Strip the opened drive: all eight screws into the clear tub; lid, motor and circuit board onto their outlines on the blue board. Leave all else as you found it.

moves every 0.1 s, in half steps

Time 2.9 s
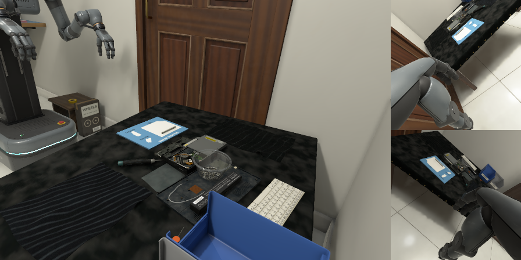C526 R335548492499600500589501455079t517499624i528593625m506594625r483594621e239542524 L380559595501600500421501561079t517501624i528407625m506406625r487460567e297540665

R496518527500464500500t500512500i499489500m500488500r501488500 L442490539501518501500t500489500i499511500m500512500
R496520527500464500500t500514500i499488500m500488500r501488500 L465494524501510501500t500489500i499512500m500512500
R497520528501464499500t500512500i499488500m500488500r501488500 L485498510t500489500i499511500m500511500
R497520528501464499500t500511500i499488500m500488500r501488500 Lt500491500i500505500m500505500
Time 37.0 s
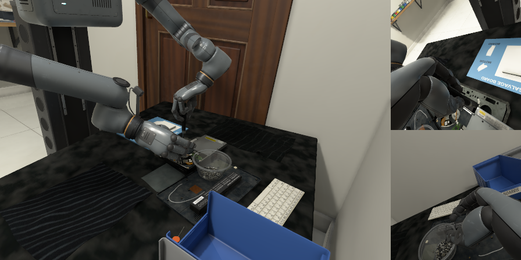C526 R504582390572550549556500417009t517529623i525564625m506544575r487540567e388513355 L500582442501600500594499535008t516466623i525441624m506441624r486457556e495519527

L500498503501610496500
L501498499504614499500e542472418
L503498494506612500500e557440413
L506498494506602503500e556428417
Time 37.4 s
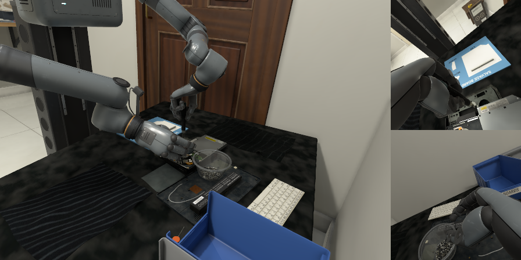C526 R504582390572550549556500417009t517529623i525564625m506544575r487540567e388513355 L500582442504600499584496445008t516466623i525441624m506441624r486457556e506512509

L508498497507570504500e535446439
L506498497504540504500e517468460
L503500500503516503500
hold
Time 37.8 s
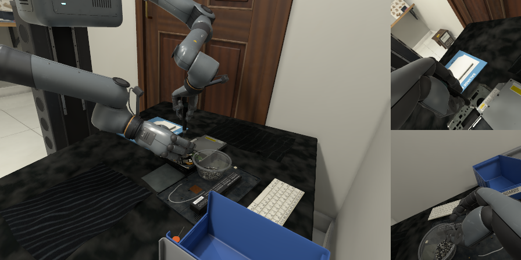C526 R504582390572550549556500417009t517529623i525564625m506544575r487540567e388513355 L501582441502600502558501419008t516466623i525441624m506441624r486457556e511504500

R501500501 L499500501500500500500
hold
R499500499 Li498522490
L501502499
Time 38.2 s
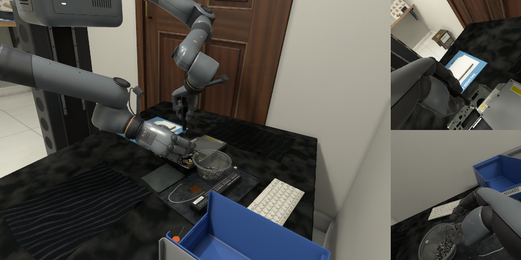C526 R504582390572550549556500417009t517529623i525564625m506544575r487540567e388513355 L501582441501600502558501419008t516466623i525441624m506441624r486457556e510504500

L504508496
L504514493
L503512494
L501508499
